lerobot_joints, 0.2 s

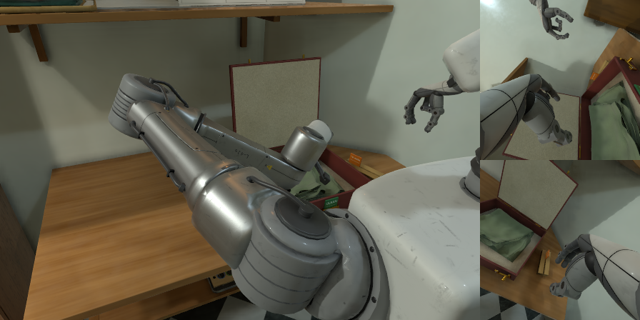R joints 116 107 -109 116 -89 56 -150, 517 -391 293, 0 0 -100, 100 5 0, 43, tips 14 21 134, 25 80 135, 7 80 135, -11 43 71. L joints 93 46 -103 136 -2 -69 74, 553 -50 242, 71 -5 -70, -34 84 -41, 47, tips 11 -7 134, 16 -95 136, 7 -47 80, -11 -43 71. Torso joints 657. Base. Camera -123 355 659, 82 -25 -52, -28 -96 1
{"right_j1.pos": 116.3, "right_j2.pos": 106.6, "right_j3.pos": -108.6, "right_j4.pos": 115.7, "right_j5.pos": -88.6, "right_j6.pos": 55.5, "right_j7.pos": -150.1, "right_grip.pos": 41, "right_thumb_x.pos": 13.8, "right_thumb_y.pos": 21.4, "right_thumb_z.pos": 134.4, "right_index_x.pos": 25.5, "right_index_y.pos": 80.4, "right_index_z.pos": 135.5, "right_middle_x.pos": 6.7, "right_middle_y.pos": 80.2, "right_middle_z.pos": 135.2, "right_ring_x.pos": -10.7, "right_ring_y.pos": 43.1, "right_ring_z.pos": 71.2, "left_j1.pos": 93.4, "left_j2.pos": 45.5, "left_j3.pos": -103.0, "left_j4.pos": 136.1, "left_j5.pos": -2.0, "left_j6.pos": -68.7, "left_j7.pos": 73.7, "left_grip.pos": 46, "left_thumb_x.pos": 11.5, "left_thumb_y.pos": -7.2, "left_thumb_z.pos": 133.8, "left_index_x.pos": 16.3, "left_index_y.pos": -94.8, "left_index_z.pos": 135.5, "left_middle_x.pos": 6.8, "left_middle_y.pos": -46.9, "left_middle_z.pos": 80.2, "left_ring_x.pos": -10.9, "left_ring_y.pos": -43.5, "left_ring_z.pos": 71.1, "t1.pos": 657.3, "forward.pos": 0.0, "left.pos": 0.0, "turn_left.pos": 0.0}

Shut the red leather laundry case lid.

{"right_j1.pos": 116.3, "right_j2.pos": 106.6, "right_j3.pos": -108.6, "right_j4.pos": 115.7, "right_j5.pos": -88.7, "right_j6.pos": 55.5, "right_j7.pos": -150.1, "right_grip.pos": 41, "right_thumb_x.pos": 14.0, "right_thumb_y.pos": 21.1, "right_thumb_z.pos": 134.4, "right_index_x.pos": 25.4, "right_index_y.pos": 80.5, "right_index_z.pos": 135.4, "right_middle_x.pos": 6.6, "right_middle_y.pos": 80.3, "right_middle_z.pos": 135.1, "right_ring_x.pos": -10.8, "right_ring_y.pos": 43.1, "right_ring_z.pos": 71.3, "left_j1.pos": 89.0, "left_j2.pos": 51.1, "left_j3.pos": -99.4, "left_j4.pos": 134.3, "left_j5.pos": -3.9, "left_j6.pos": -62.6, "left_j7.pos": 78.1, "left_grip.pos": 45, "left_thumb_x.pos": 11.3, "left_thumb_y.pos": -6.7, "left_thumb_z.pos": 133.8, "left_index_x.pos": 16.3, "left_index_y.pos": -93.8, "left_index_z.pos": 135.5, "left_middle_x.pos": 6.9, "left_middle_y.pos": -46.9, "left_middle_z.pos": 80.1, "left_ring_x.pos": -10.9, "left_ring_y.pos": -43.5, "left_ring_z.pos": 71.2, "t1.pos": 657.6, "forward.pos": 0.0, "left.pos": 0.0, "turn_left.pos": 0.0}
